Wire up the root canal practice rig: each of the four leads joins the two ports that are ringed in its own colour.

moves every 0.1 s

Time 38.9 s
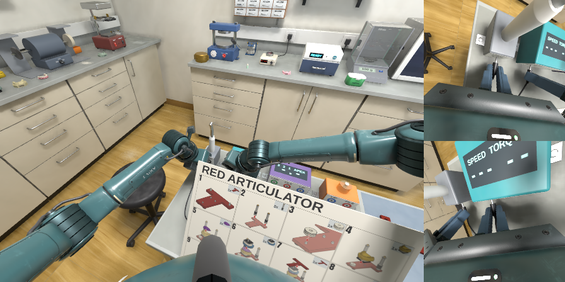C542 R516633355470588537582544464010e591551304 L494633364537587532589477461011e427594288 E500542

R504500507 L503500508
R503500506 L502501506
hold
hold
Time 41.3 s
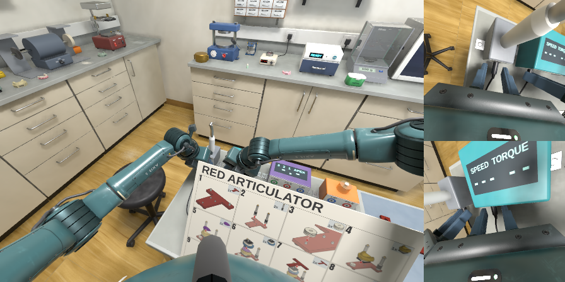C542 R517633357470588537582544464031e590550304 L494633366537587533589477461032e428593289 E500542

R499484497500499499500 L499484496500499500500
R503471496500495497500 L500470494498494500500e499498502
R509459496500489493500 L502459491495488500500
R518458498500482489500 L507457489493481500500
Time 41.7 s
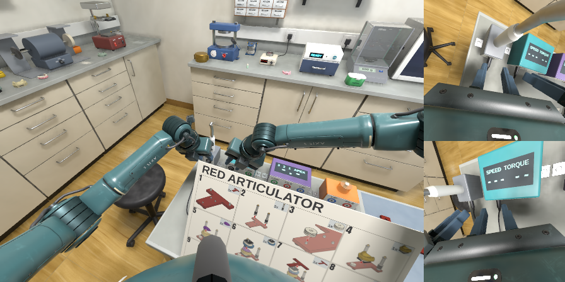C542 R519619356472590535589538473031e593543303 L495620363534588533593475473032e428591290 E500542

R524466502501476486500 L511466491491475499500
R529475507503473485500 L516473495489472498500
R530481511505472485500 L519476500489472497500e523482518
R531484514507471485500 L522475505490472495500e519473522
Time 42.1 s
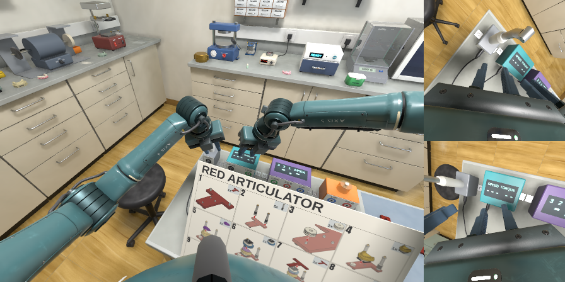C542 R531609359479593530598518512031e598533300 L502608362524592530594471514032e437587296 E500542

R530486518508471486500 L524473510491472494500e524471521
R529487521509472488500 L526471515491474494500e528468519
R529487523510473489500 L529469518492475493500e532466517
R526489521509476491500 L526472518495478493500e529468514
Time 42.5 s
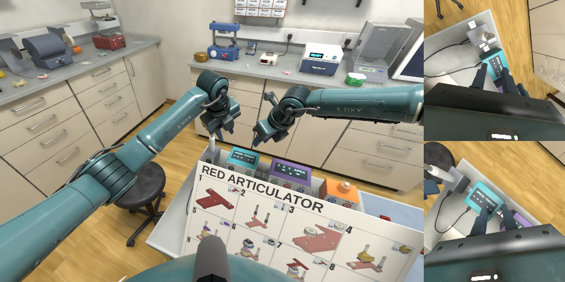C542 R543603367483592535587497550031e602530297 L513596368522594527579466552032e448573304 E500542

R519492516507482494500 L521479514497483495500e521473509
R511496511505489497500 L512487510498490497500e511481505
L505494505499496498500
R501500501501498499500 L501499501500499499500
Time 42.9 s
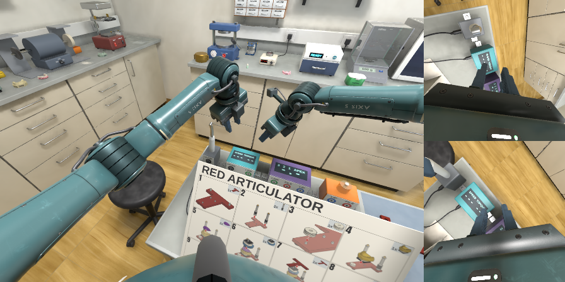C542 R547601371481590538579490561031e604531296 L518591371522594527570465562032e455565307 E500542

L499500500
R500500500500500500500
R500500500
Le497496502
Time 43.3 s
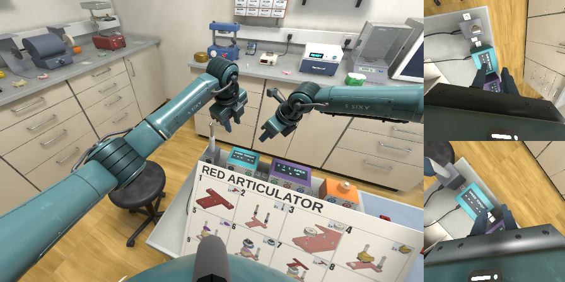C542 R547601371481590538578490561031e604531296 L518591371522593528570465562032e454565307 E500542

L500500501e492491504
Le489486506
Le488484506
Le489482506
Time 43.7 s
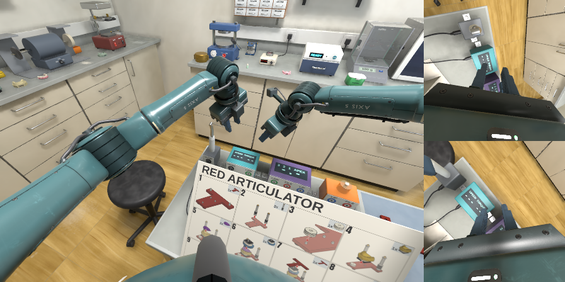C542 R547601371481590538578490561031e604531296 L518591371522593528570465562032e450560309 E500542

Le492486504
hold
hold
hold
B499499499
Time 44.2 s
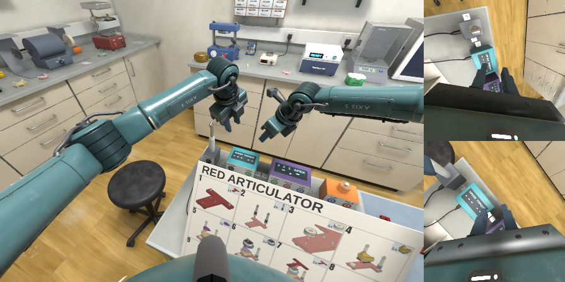C542 R547602371481590538578490561031e604531296 L518591371522593528570465562032e448556310 E500542

B498497498
B495493496
B492489494
B489485492
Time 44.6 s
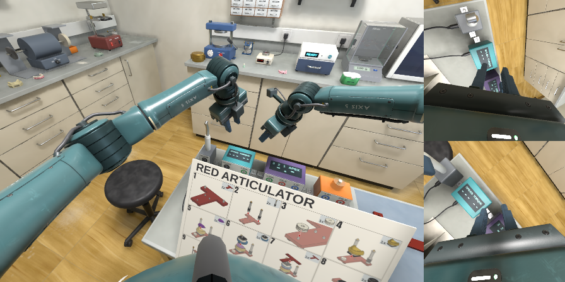C542 R547602371481590538578490561031e603531297 L518591371523593528570465562032e448556311 E500542

B486482490
B483479487
B481476485
B479472484
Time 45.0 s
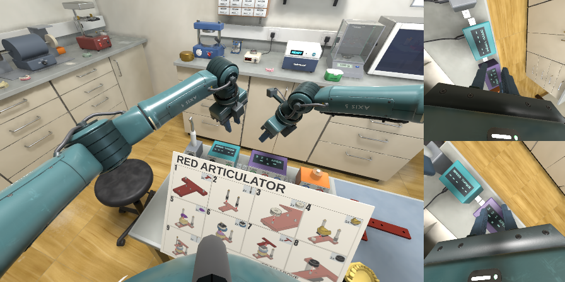C542 R547601371481590538578490561031e602531298 L518591371523593528570465562032e447556311 E500542

B477470482
B475468481
B473466479
B472464479
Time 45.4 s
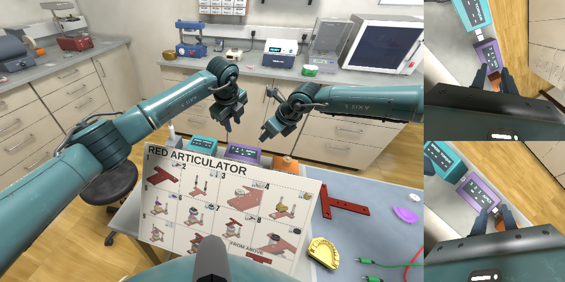C542 R547601371481590538578490561031e602531298 L518591371523593528570465562032e446556311 E500542

B471463478
B470461477
B470461477
B470461477
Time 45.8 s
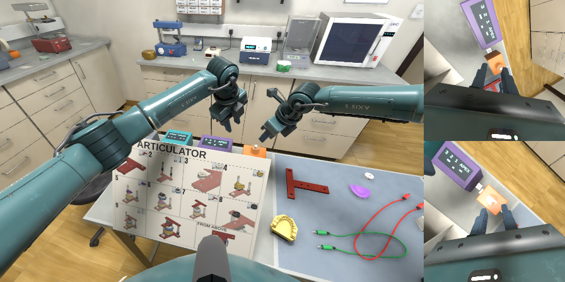C542 R547601371481590538578490561031e601531298 L518591371522593528570465562032e446556311 E500542

B469461476
B470461477
B470462477
B471463478
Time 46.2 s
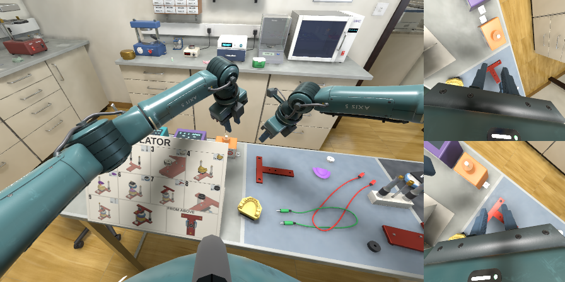C542 R547602371481590538578490561031e601531298 L518591371522593528570465562032e446556311 E500542

B473465479
B475467481
B476469482
B478472483
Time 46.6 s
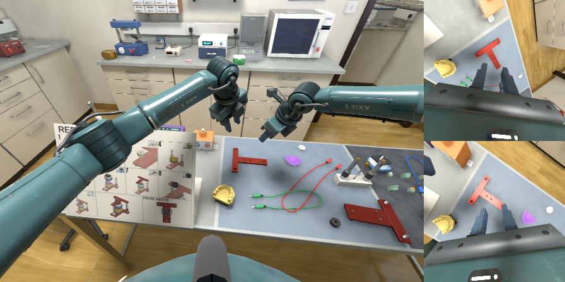C542 R547602371481590538578490561031e602531298 L518591371522593528570465562032e446556311 E500542

B480475484
B483478486
B485480489
B488484491
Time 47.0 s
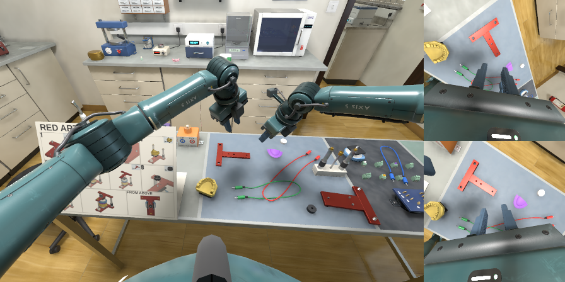C542 R547601371481590538578490561031e603531297 L518591371522593528570465562032e447556311 E500542

B491488493
B494492495
B497496497
hold
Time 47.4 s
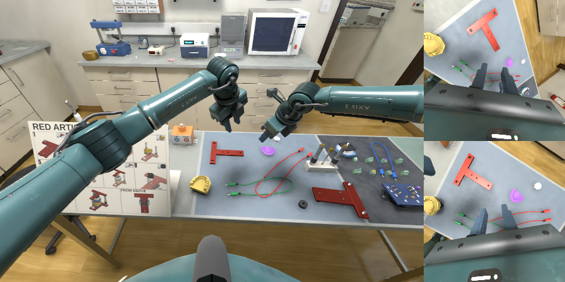C542 R547601371481590538578490561031e604531296 L518591371522593528570465562032e448556310 E500542

hold
hold
hold
hold
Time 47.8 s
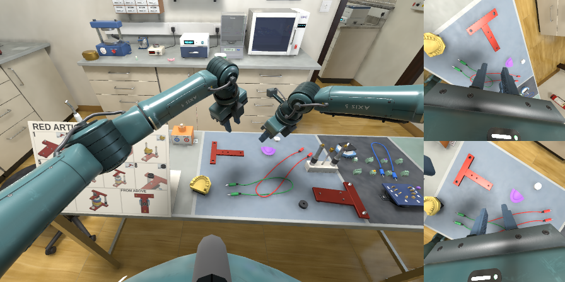C542 R547601371481590538578490561031e604531296 L518591371522593528570465562032e448556310 E500542

L501506493499494502500
L502513486498488503500
L503522477496481505500
L504527471494476507500
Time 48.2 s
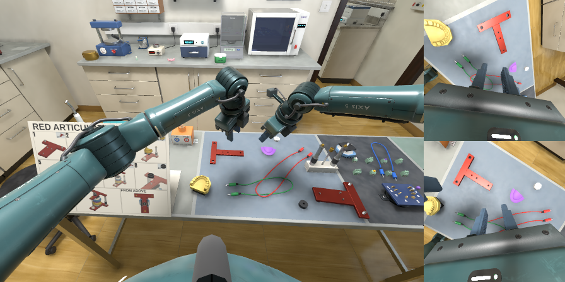C542 R547601371481590538578490561031e604531296 L519598364511596527557472577032e450559309 E500542

L505531467492472507500
L504533466491471506500
L503534466491471505500
L504535465491471504500
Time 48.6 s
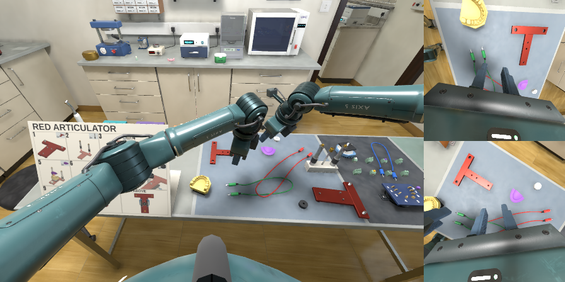C542 R547601371481590538578490561031e604531296 L520612350494599515522487597032e458566306 E500542

L504535467491472503500
L504535470490474503500
L503530477492481502500
L502522486496488500500
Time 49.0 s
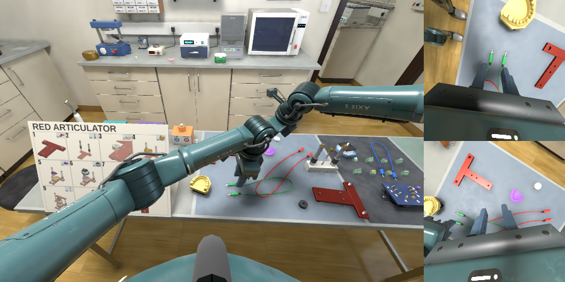C542 R547602371481590538578490561031e604531296 L522625339488599500490499600032e464573301 E500542

L501512493498494500500
L500504498
hold
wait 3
L499500501
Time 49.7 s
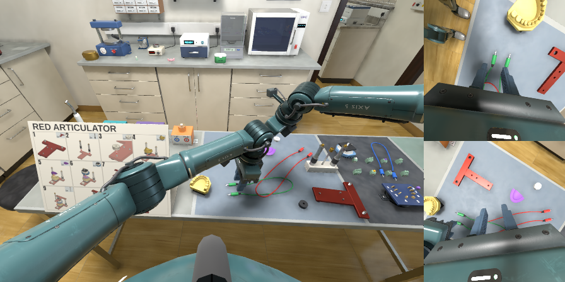C542 R547601371481590538578490561031e604531296 L522627338488599498487500599032e464574300 E500542

hold
hold
hold
L499510499500500500493
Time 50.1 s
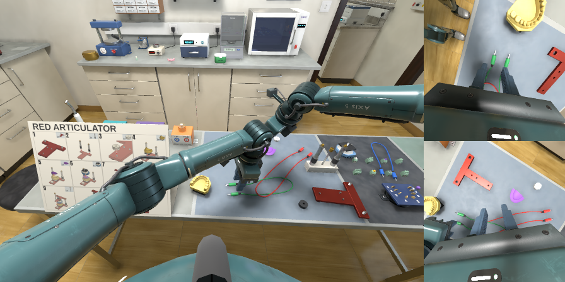C542 R547601371481590538578490561031e604531296 L522627338488599498487500599032e464574300 E500542

L498521499
L497527499
L497527499
L498522499
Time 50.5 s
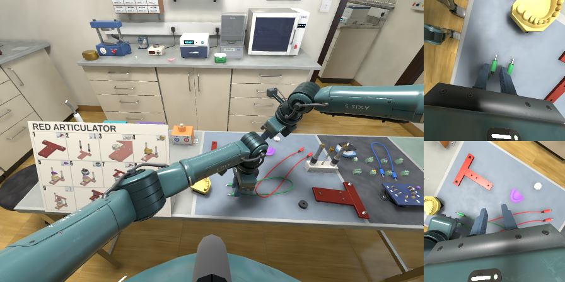C542 R547601371481590538578490561031e604531296 L520638338488599498487500599025e464578298 E500542

L499516499
L499511500
L499508500
L500505500
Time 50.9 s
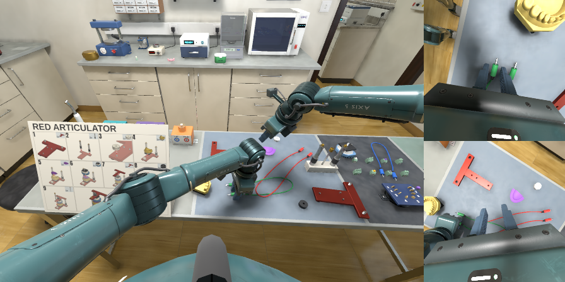C542 R547601371481590538578490561031e604531296 L520642338488599498487500599025e465579297 E500542

hold
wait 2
L501502500
L502501501
hold
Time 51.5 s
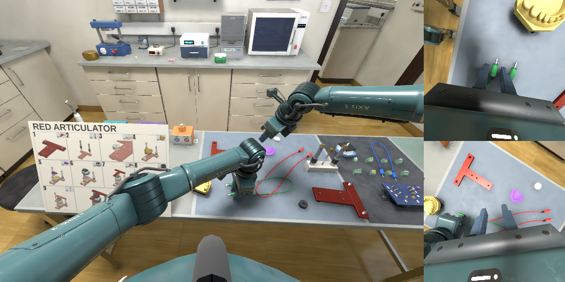C542 R547601371481590538578490561031e604531296 L520642338487599498487500599025e465579297 E500542

hold
L502501500
hold
L502501500501500499475
hold
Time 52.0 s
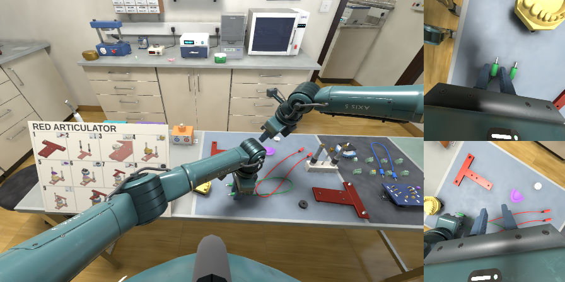C542 R547601371481590538578490561031e604531296 L521642337488599498487500599018e465579297 E500542

hold
hold
hold
hold
R498503499499496500500 L501491499502501499500
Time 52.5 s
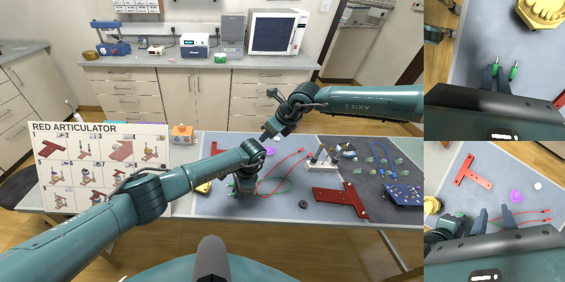C542 R547601371481590538578490561031e604531296 L521642338488599499487500599011e465579297 E500542

R495507498498490499500 L502480496504503498500
R487513492496481498500 L505471491507508495500
R481517485494474498500 L507470486510512493500
R475520479493470497500 L509478482512515491500
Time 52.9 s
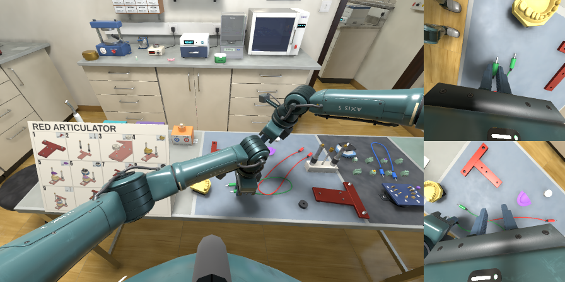C542 R542606368475593528561492579031e602534298 L523632334495599510497490599011e457580299 E500542

R473521475494469496500 L509486480512516490500e473513495
R471522473494469495500 L510493480512517488500
R470523472495469495500 L510496480512518487500
R471524472496470495500 L510499480511518487500
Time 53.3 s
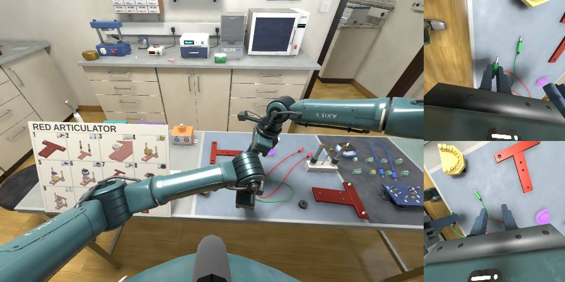C542 R532614358473596511525496597031e595540302 L526628327513596525515473595011e445586297 E500542

R473526473496472495500 L509499481510518488500
R480525481497479495500 L507499486507513491500
R488521489499487497500 L504499492504508495500
R495512495 L502500497
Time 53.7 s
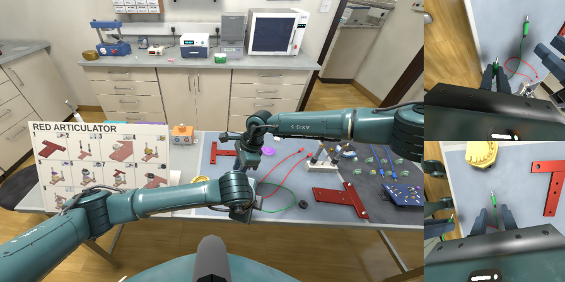C542 R522626349479598497488500599031e587545306 L529628320534588532530457585011e437589294 E500542

L501500499500501499500
R500500500500500500500
hold
hold
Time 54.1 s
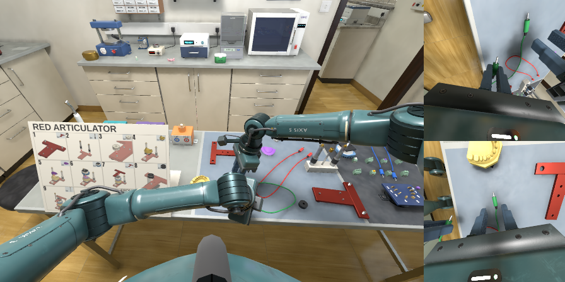C542 R521627348479598497487500599031e586545306 L530628320535588532531457585011e437589294 E500542

R499510500500501500493
R498520499
R497527499500501500500
R496526499
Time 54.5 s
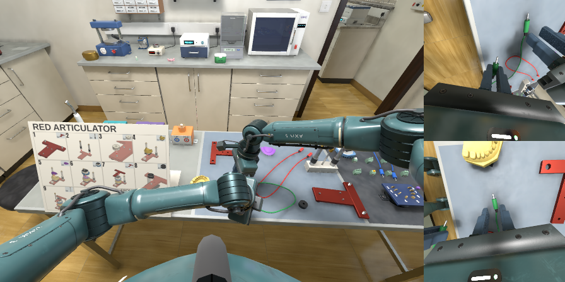C542 R520634348479598497488501599024e584549307 L529628320535588532531457585011e437589294 E500542

R498522499
R498515500
R499511500
R499508500e496501501
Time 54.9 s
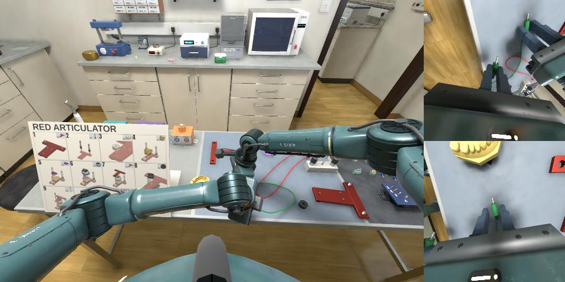C542 R520641348479598497488500599024e582554307 L529628320535588532531457585011e437589294 E500542

R500505500
hold
hold
R500502499500500500476
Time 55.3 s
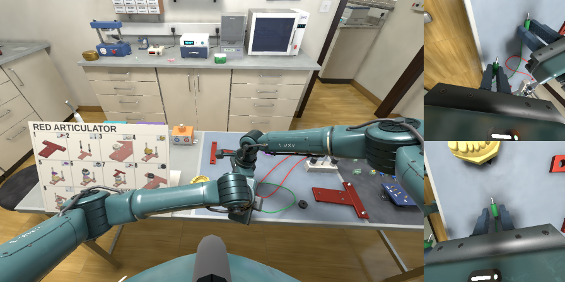C542 R520641348479598498489500599024e581553307 L529628320535588532531457585011e437589294 E500542

R500501499
hold
L500500500
hold
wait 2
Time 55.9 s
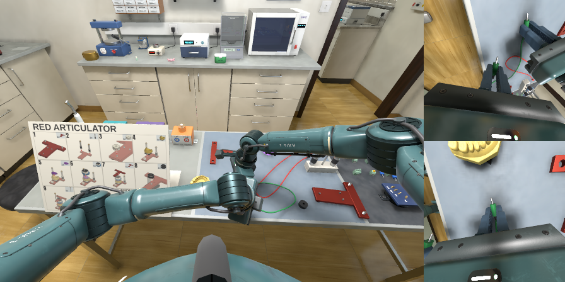C542 R520641348479598498489500599011e582553307 L529628320535588532531457585011e437589294 E500542

hold
R506492500499501500500 L504494501500501500500
R513482501499503501500 L507487502501502501500
R523470504501507502500 L510481505501504503500
R531465505501511502500 L511479507501506504500
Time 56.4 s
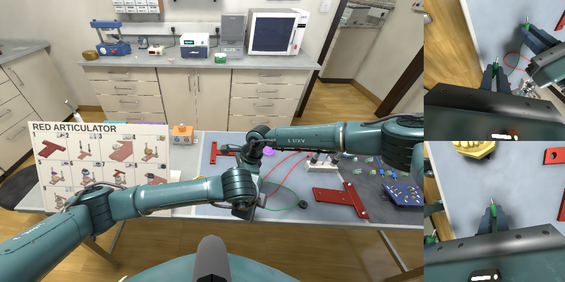C542 R525635348478598499493500600011e588549305 L532623321534589532534457584011e440587296 E500542

R537462508501514502500 L511480510501507505500
R539463509501516503500 L510484511502509505500
R541464509502518503500 L509486513503510505500
R542464509502520503500 L508487514503511506500
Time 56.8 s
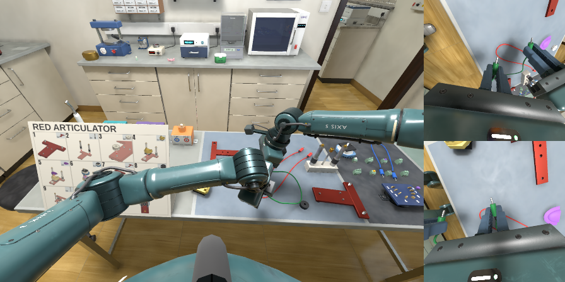C542 R541619352474596507516498599011e603540297 L536616325532590530547458577011e446580300 E500542

R540463508502522503500 L506485515504511507500
R538462507503522503500 L504484515504512507500
R536459504504524503500e527481470 L500479517505514507500
R534457500504526503500e524481470 L497474520506515507500
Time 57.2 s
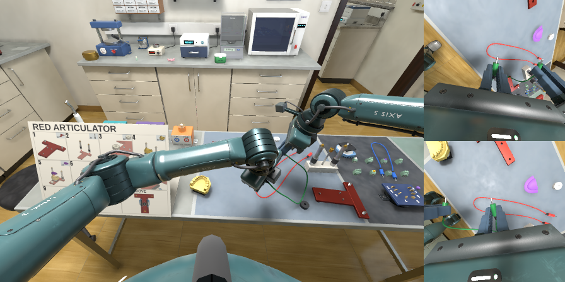C542 R557602354474594520548495588011e615533286 L538609332528591530564459565011e450572305 E500542

R530455496505527502500e522484469 L493468521507516507500
R527453493505528502500e520485468 L490464522507516507500
R524452490506530502500 L487460524508516507500
R520452487506530501500 L485457525509517506500
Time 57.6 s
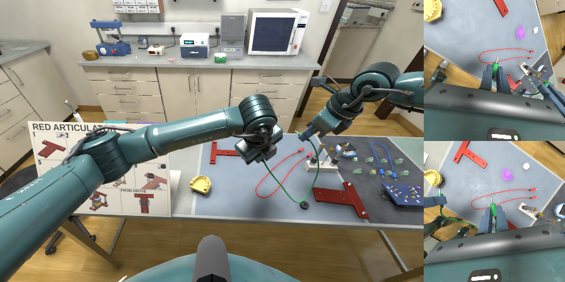C542 R569583351482591536579492561011e624527272 L534594341526591533581461543011e448560309 E500542

R516454486506529500500 L484457524510517505500
R513457486505527500500 L484459521509516504500
R509465488504522499500 L486466517507513503500
R506477491503515499500 L490477512505509502500
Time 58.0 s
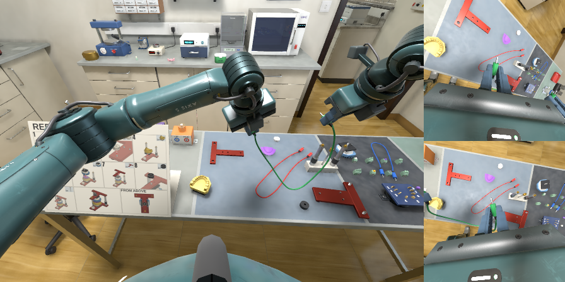C542 R575565345498588547596488527011e627523265 L528577350529588538591462518011e442550312 E500542

R503489496 L495489507
R501496499500503500500 L498496503
R500500500
R500500500500500500500 L500500500
